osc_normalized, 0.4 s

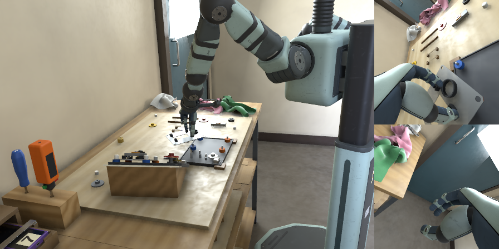R 374 -407 202, 0 0 -100, 100 1 0, 27, tips 12 19 104, 20 60 106, 5 59 106, -8 34 55. L 376 330 88, 2 5 -100, -83 56 1, 49, tips 13 -4 105, 19 -58 105, 5 -73 105, -8 -36 47. Base. Camera -402 1137 527, 66 -67 -35, -73 -68 -6

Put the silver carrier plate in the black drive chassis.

[0.000, 0.000, 0.000, 0.000, 0.000, 0.000, 0.33, 0.000, 0.000, 0.000, 0.000, 0.000, 0.000, 0.000, 0.000, 0.000, 0.000, 0.000, 0.000, -0.149, -0.135, -0.014, 0.022, -0.040, -0.362, 0.15, 0.000, 0.000, 0.000, 0.000, 0.000, 0.000, 0.000, 0.000, 0.000, 0.000, 0.000, 0.000, 0.000, 0.000, 0.000]
